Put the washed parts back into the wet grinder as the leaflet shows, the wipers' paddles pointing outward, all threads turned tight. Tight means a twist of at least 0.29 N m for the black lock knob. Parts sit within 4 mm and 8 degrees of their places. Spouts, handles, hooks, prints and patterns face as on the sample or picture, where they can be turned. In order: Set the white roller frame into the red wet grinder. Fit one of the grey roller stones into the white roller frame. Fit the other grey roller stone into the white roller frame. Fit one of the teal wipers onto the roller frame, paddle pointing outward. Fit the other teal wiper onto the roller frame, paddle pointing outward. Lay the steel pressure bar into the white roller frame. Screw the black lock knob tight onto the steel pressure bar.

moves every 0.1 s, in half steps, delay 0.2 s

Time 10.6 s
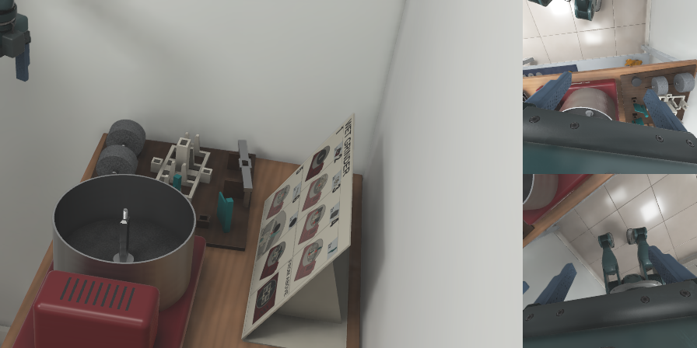C535 R391687506501600501457501410110e351646444 L409699573501600500542500591110e373653638

hold
B504502497
B515507489
B529513479
B541518470
B549522465
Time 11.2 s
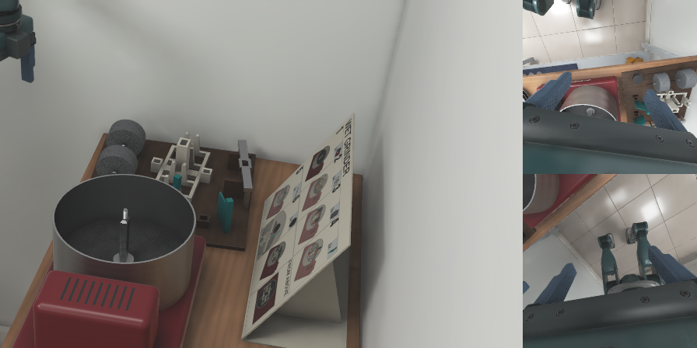C535 R396687504501600501454501411110e355646443 L416699569501600500545500589110e383653636

B551523463
B549522464
B541518470
B531513478
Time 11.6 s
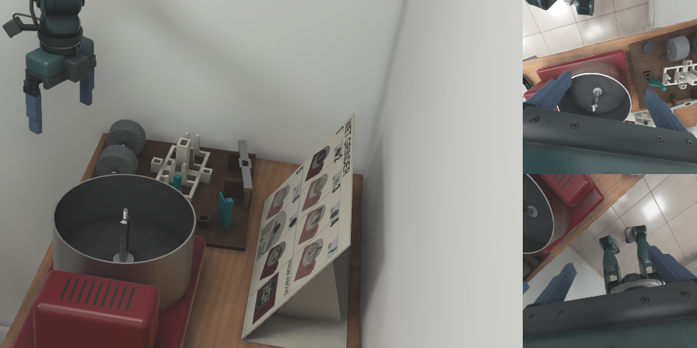C535 R417688493500600501445501416110e368646437 L444700556500600500555500584110e417653626

B516507488
hold
hold
hold
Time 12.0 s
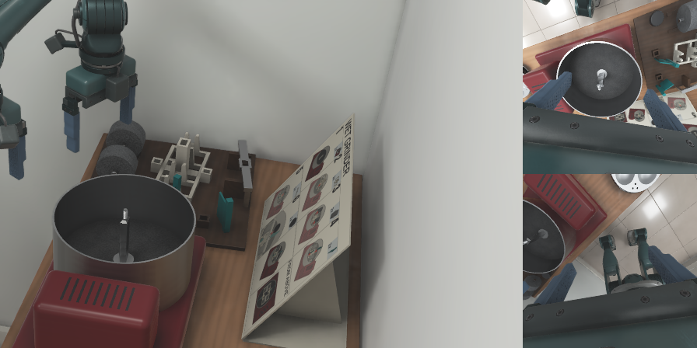C535 R425688488500600501441501419110e374646434 L455700549500600500558500581110e431653620

hold
hold
hold
hold
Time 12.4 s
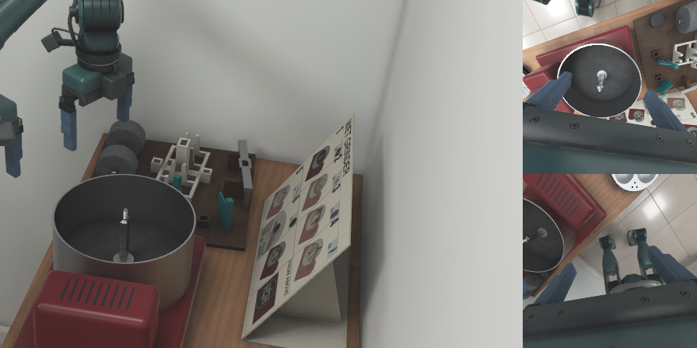C535 R424687488501600501441501419110e373646434 L454699550501600500558500581110e430653621

R490500485 L506510515500492500460
R478500467498500502500 L514520534500482502460
R472500463 L519530548500456502460
R474500465 L524536557502432500460e496576538
R486500480 L524534555502426500466e486558531
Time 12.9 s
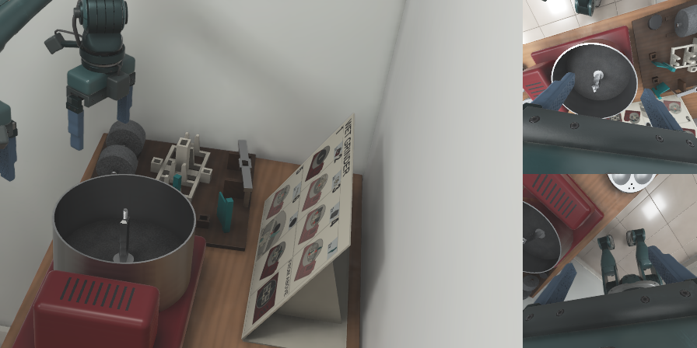C535 R421687483500600500441500419110e370647429 L456702555500600500549500587092e431662625

R495500493 L522532551502428500500e461502526
L522532553502426498500e443460520
L521532559502422498500e442456515
L523534561502418500500
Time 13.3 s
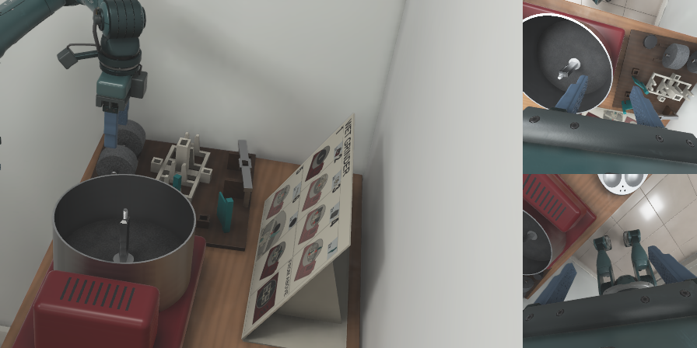C535 R418688480500600500442500419110e368647427 L461710566500600500496500600056e423665631

L525536559502418500500
L525534559500418498500
L525534561500416498500
L525534561502416500500
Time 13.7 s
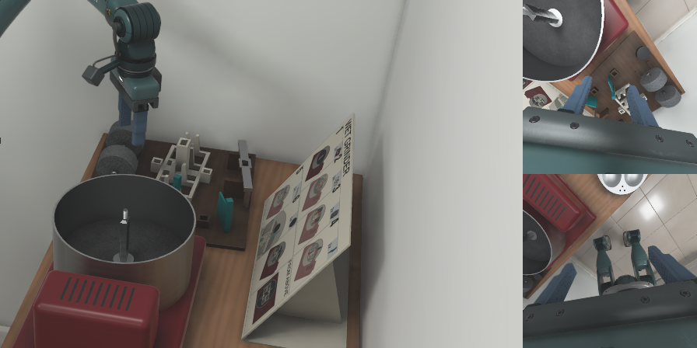C535 R418688480500600500441500419110e368647427 L467717579500600500439500579053e414658633

L525534561502416500500
L525534559502418498500
L525534559502418498500
L525534559500418498500
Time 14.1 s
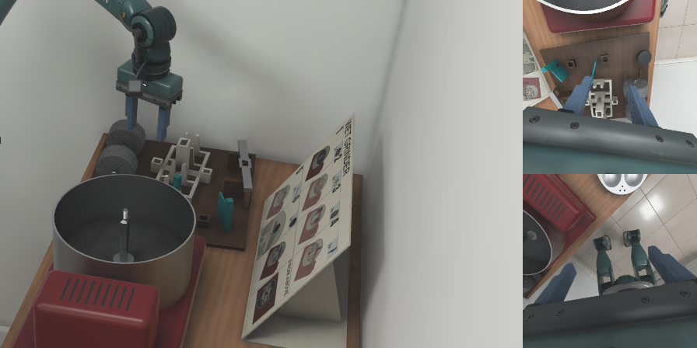C535 R418688480500600500441500419110e368647427 L472725593500600500403500526053e411654632

L525534559500418500500
L523534561502416500500
L523534559502418500500
L525534559502418498500
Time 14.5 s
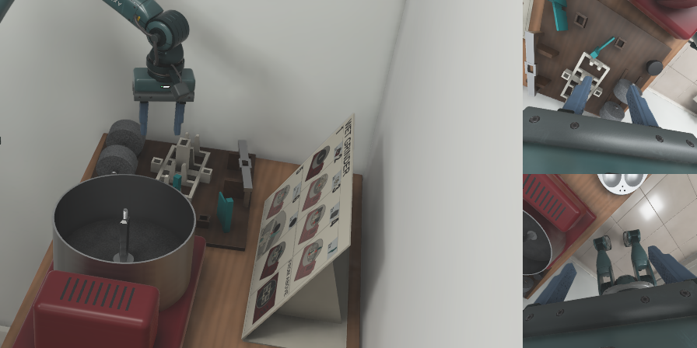C535 R418688480500600500441500419110e368647427 L478733606500600499407499464053e413653631

L525536559500416498500
L524538557500418498500
L524540557502420500500
L520538551502436500500
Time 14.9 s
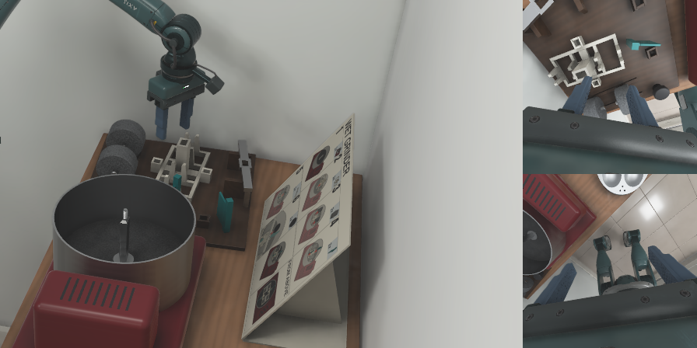C535 R418688480500600500441500419110e368647427 L483740619500600499446499416053e417655630

L516534538500464500500
L509524523500486498500
hold
L500500502502500500500
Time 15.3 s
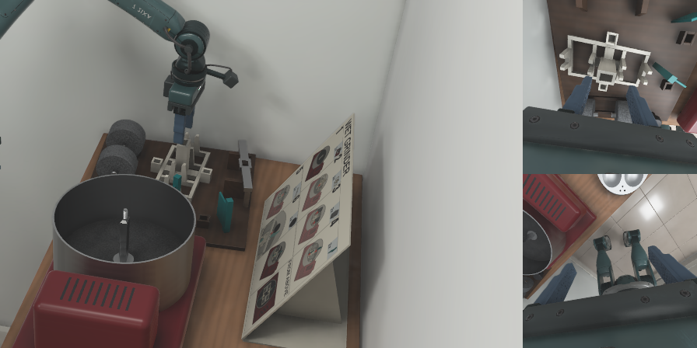C535 R418688480500600500441500419110e368647427 L487748629500600499482499402053e421659630

hold
L500500500500500500500
L500508498
L498520496
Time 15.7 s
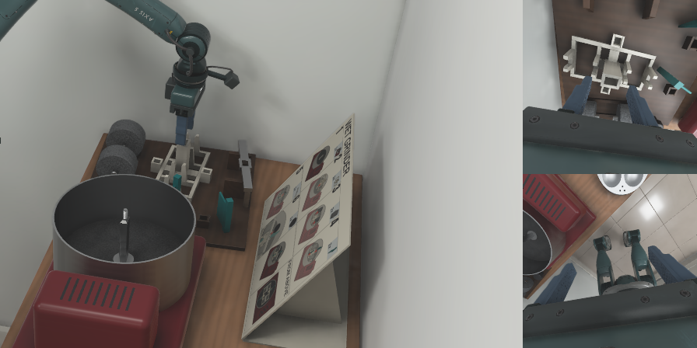C535 R418688480500600500441500419110e368647427 L487749629500600500483500401053e421659630

L498532496500498500500
L498538500
L500536500
L500526500
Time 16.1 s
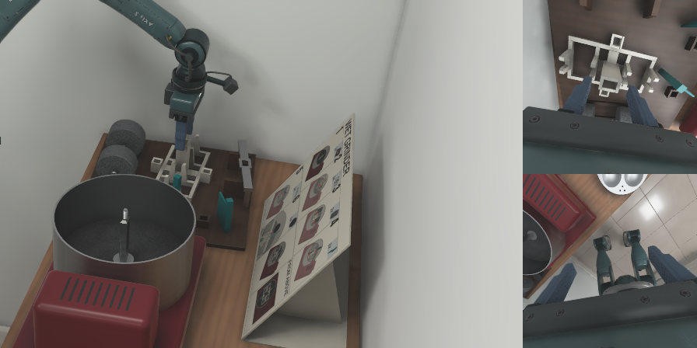C535 R418688480500600500441500419110e368647427 L487754629500600500484500401053e423661630

L500514500
L500506500
hold
L500500500500500500471
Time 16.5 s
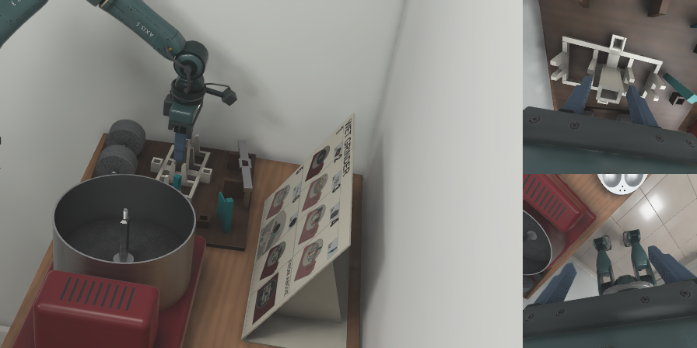C535 R418688480500600500441500419110e368647427 L487759629500600500484500401053e425663630

hold
hold
hold
hold
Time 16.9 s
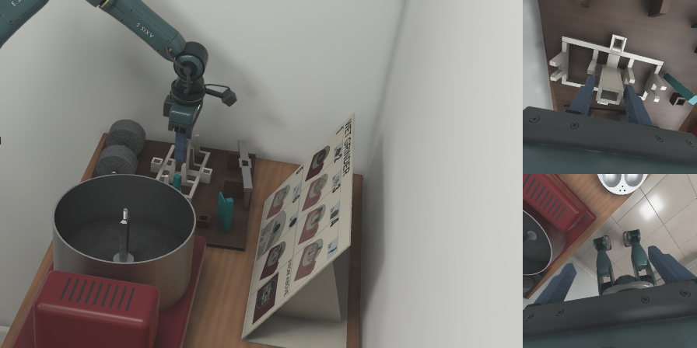C535 R418688480500600500441500419110e368647427 L487759629500600500484500401034e425663630

hold
L500500500500500500493
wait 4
L500480500
L500458500
L502426500
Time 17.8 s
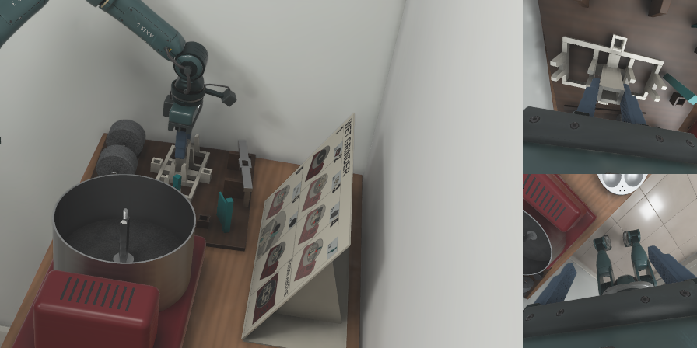C535 R418688480500600500441500419110e368647427 L487759629500600500484500401031e424663630

L500402498
L500390496
L500388496
L500390496500498500500
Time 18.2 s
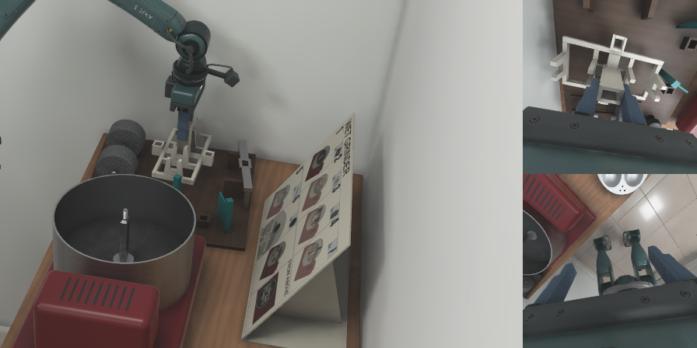C535 R418688480500600500441500419110e368647427 L487741628500600500484500401031e419654629

L501390494
L499392490500498500500
L497390488
L496392483500498500500
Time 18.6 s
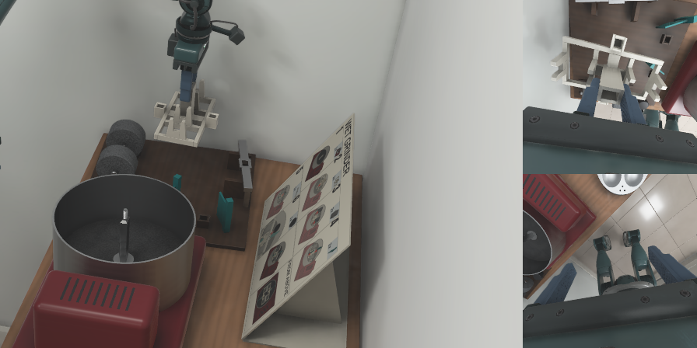C535 R418688480500600500441500419110e368647427 L487717627500600500485500401031e414646626

L497396477
L494408463
L490424446
L486456428500498500500e489484489
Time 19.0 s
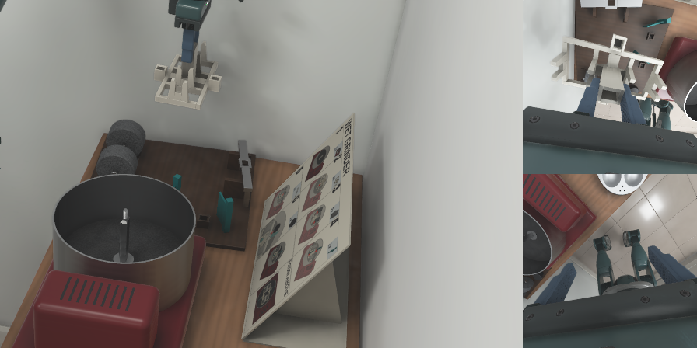C535 R418688480500600500441500419110e368647427 L486694623500600500486500401031e411639621

L482488411e492500503
L479508401e499512512
L480516395498498500500e504506502
L480520395e512506499
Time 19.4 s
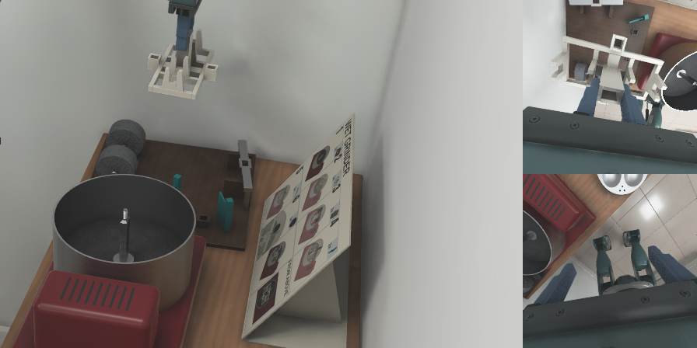C535 R418688480500600500441500419110e368647427 L483687606500600501487501401031e410638621

L478524397e520506498
L480528399e524498487
L480530397498498500500
L480530395e535492474
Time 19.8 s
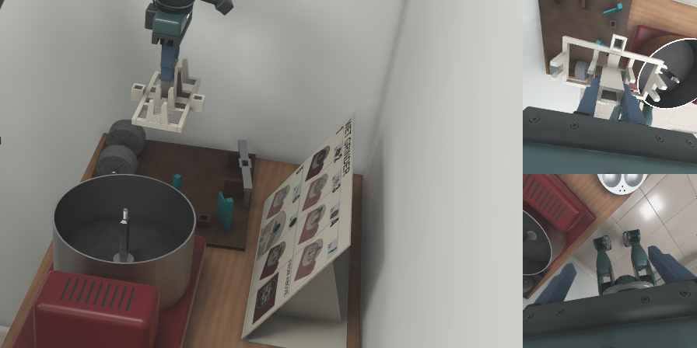C535 R418687480500600500441500419110e368647427 L478692583500600500488500401031e414638619

L480530397e543500475
L480534399e543492463
L480536397498498500500e548492453
L480536399e552498452
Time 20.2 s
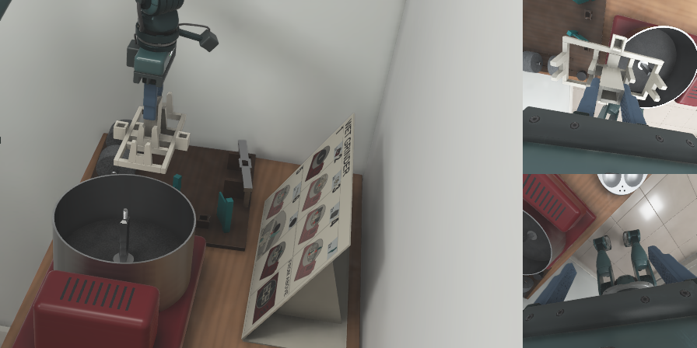C535 R418688480500600500441500419110e368647427 L473699561500600500489500401031e422636612

L481538407e556508454
L486534430e545508461
L493526455e531510475
L498512480e517510490
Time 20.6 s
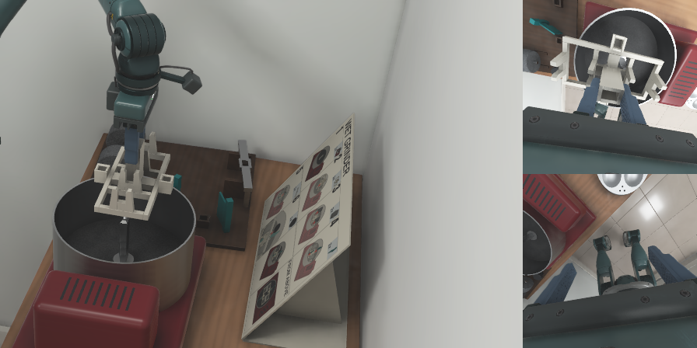C535 R418688480500600500441500419110e368647427 L469707540500600500489500401031e433636602

L499504494
hold
hold
L500508500500498500500
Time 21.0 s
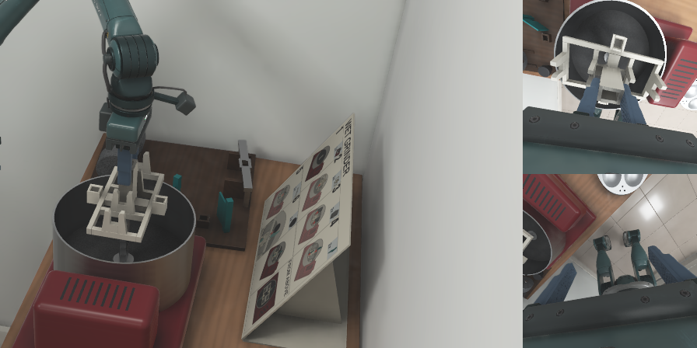C535 R418688480500600500441500419110e368647427 L468709536500600500489500401031e435637601

L498518500
L496526502
L498528500
L500530500
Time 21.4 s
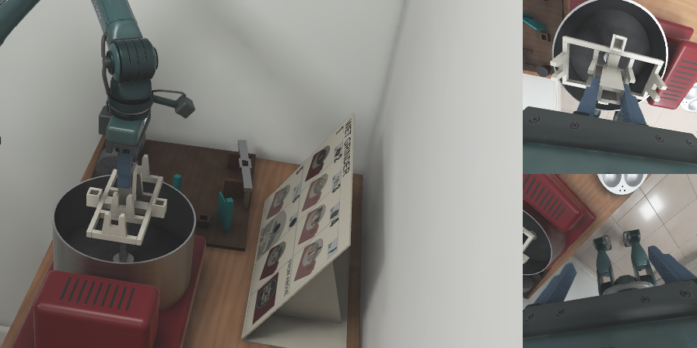C535 R418688480500600500441500419110e368647427 L468712536500600500490500400031e436638601

L500536500
L498548500
L500560500
L500568502
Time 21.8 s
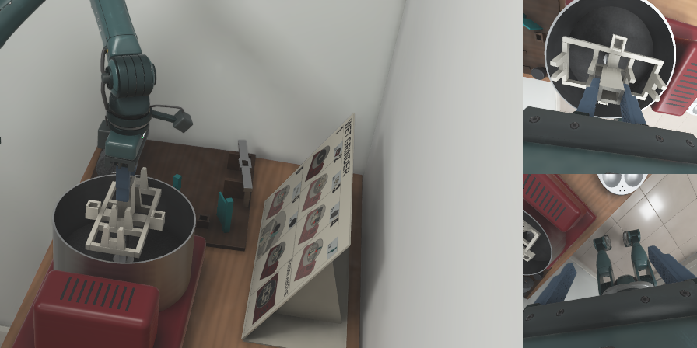C535 R418688480500600500441500419110e368647427 L468720536500600500490500400031e438639599

L500564502
L500550500
L498538500
L498526500
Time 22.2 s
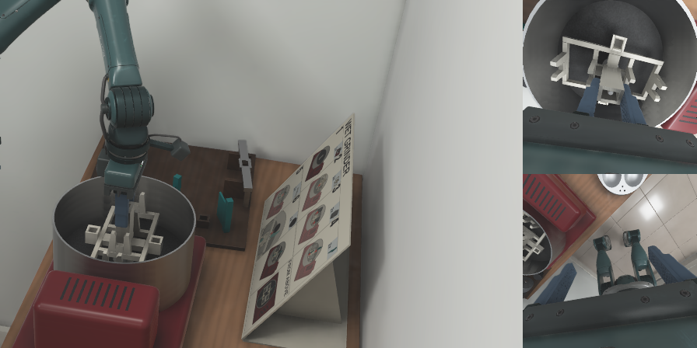C535 R418688480500600500441500419110e368647427 L468734536500600499490499400031e443642596

L500516500
L500506500
hold
hold
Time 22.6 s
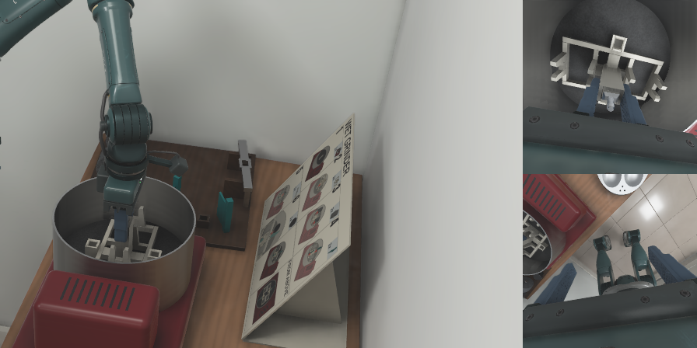C535 R418687480500600500441500419110e368647427 L468739536500600500490500400031e445643594

L500500500
hold
hold
hold
L500498500
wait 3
L500500500500500500511
hold
hold
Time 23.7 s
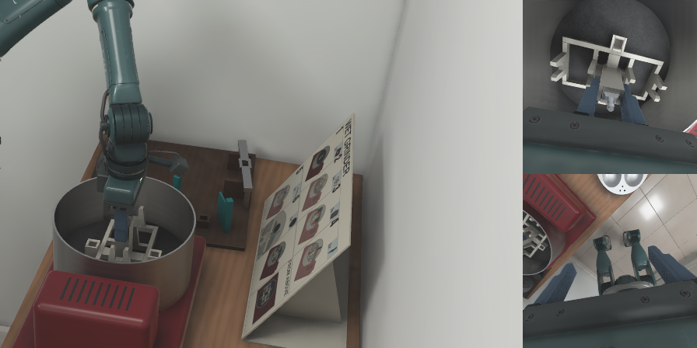C535 R418688480500600500441500419110e368647427 L468739536500600500490500400031e445643594

hold
L500496500
L500482500
L498464502
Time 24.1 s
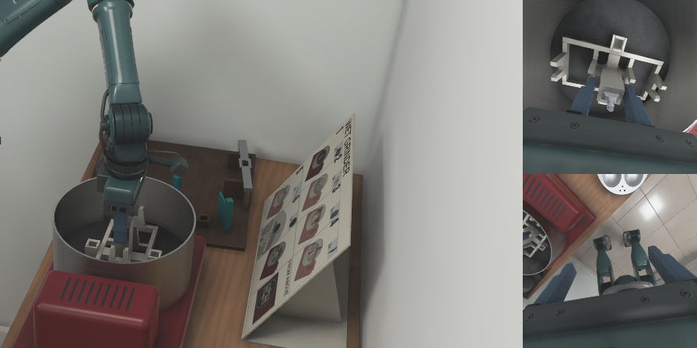C535 R418688480500600500441500419110e368647427 L468739536500600500490500400042e444643594

L497442510
L495430524500500500520
L492438555502498500500
L486456585
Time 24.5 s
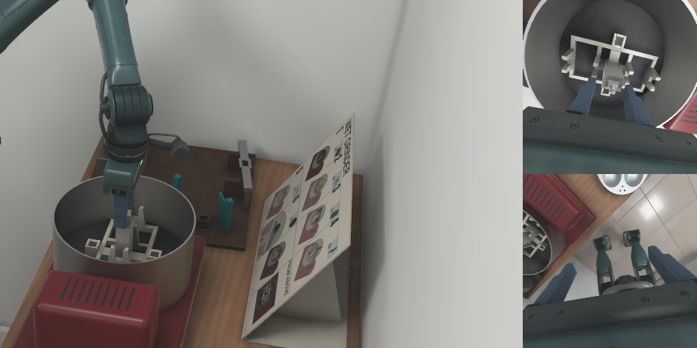C535 R418688480500600500441500419110e368647427 L467727539500600499490499400044e439641601

L484478603500498500500
L481496609
L480512606e424520566
L482522607
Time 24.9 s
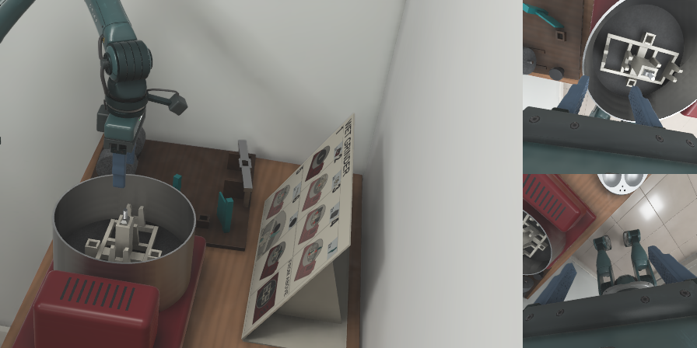C535 R418688480500600500441500419110e368647427 L464721559500600499492499400062e425647621

L482530607504498500500
L482538605
L482544603502498500500
L482548601502498500500
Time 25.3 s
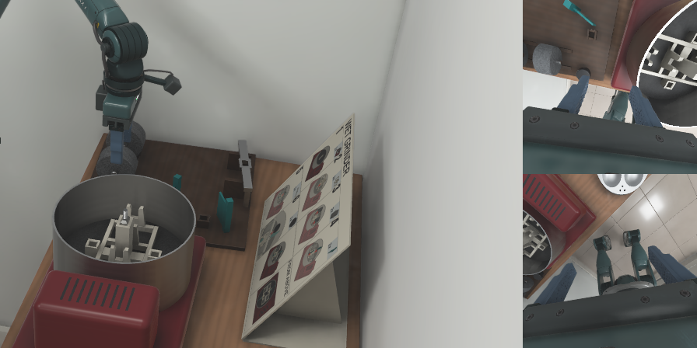C535 R418688480500600500441500419110e368647427 L460728582500600499493499400062e408647629

L484552599502498500500
L485554597502498500500
L485556591
L484556585502498500500
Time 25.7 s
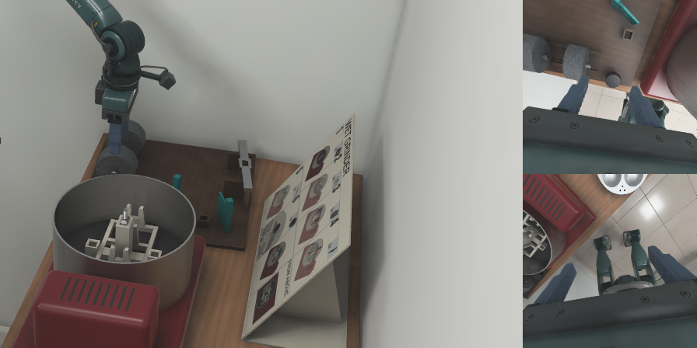C535 R418688480500600500441500419110e368647427 L456739603500600499494499400062e398647631

L489546561
L494534536
L498518516
hold
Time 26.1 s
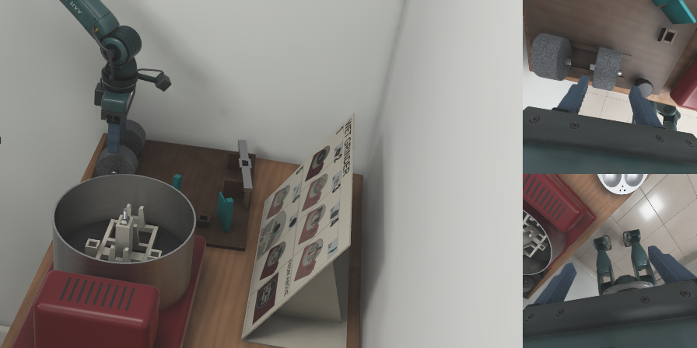C535 R418688480500600500441500419110e368647427 L454750617500600500495500400062e397649633

hold
L500502500
L500512500
L502524500
L502532500500498500500
